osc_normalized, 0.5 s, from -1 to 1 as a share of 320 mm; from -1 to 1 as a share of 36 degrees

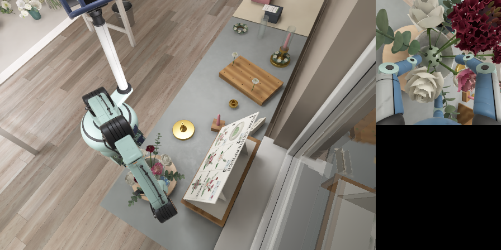R 386 -164 156, -66 40 -63, 18 90 39, 76, tips 0 -46 147, 40 23 146, -40 23 146. Base. Camera 758 -326 1236, -30 40 -87, 86 50 -7

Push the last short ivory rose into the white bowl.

[0.052, -0.032, 0.030, 0.000, 0.000, 0.000, -0.21, 0.000, -0.008, 0.000, 0.005, 0.005, 0.000, -0.007, 0.004, 0.000, 0.000, 0.000, 0.000]
